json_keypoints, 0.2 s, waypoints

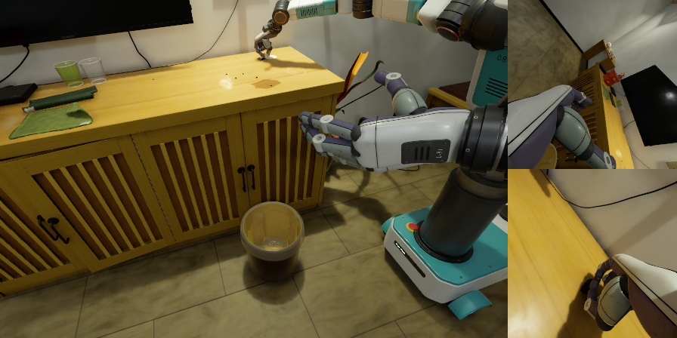R 427 -842 734, 0 -1 -100, 42 -91 1, 0, tips 17 40 103, 21 50 101, 7 32 70, -8 29 64, -17 31 56. L 623 103 964, 2 -100 2, -94 -1 34, 93, tips 15 10 122, 21 -103 119, 4 -105 123, -13 -106 119, -28 -102 98. Camera 819 376 1120, -19 -75 -64, -95 29 -6
{"right": {"points": [427.0, -840.9, 854.4, 423.1, -832.6, 734.3, 431.4, -850.8, 734.4], "thumb": [17.1, 40.3, 103.5], "index": [21.3, 50.0, 101.2], "middle": [6.9, 32.5, 70.2], "ring": [-7.8, 28.9, 63.9], "little": [-17.1, 31.1, 56.2]}, "left": {"points": [620.4, 222.5, 961.9, 569.7, 101.8, 983.3, 675.8, 103.2, 944.3], "thumb": [15.0, 9.7, 122.0], "index": [21.3, -103.4, 119.1], "middle": [4.0, -104.9, 122.9], "ring": [-12.6, -105.6, 119.4], "little": [-28.4, -101.5, 98.4]}}

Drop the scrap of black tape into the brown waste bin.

{"right": {"points": [426.0, -839.8, 858.7, 422.1, -831.7, 738.6, 430.6, -850.2, 738.8], "thumb": [18.1, 42.3, 102.5], "index": [20.1, 51.1, 100.7], "middle": [6.9, 33.5, 75.6], "ring": [-7.9, 29.9, 67.2], "little": [-16.1, 31.1, 61.3]}, "left": {"points": [620.7, 222.9, 961.8, 569.8, 102.3, 983.3, 676.0, 103.5, 944.3]}}
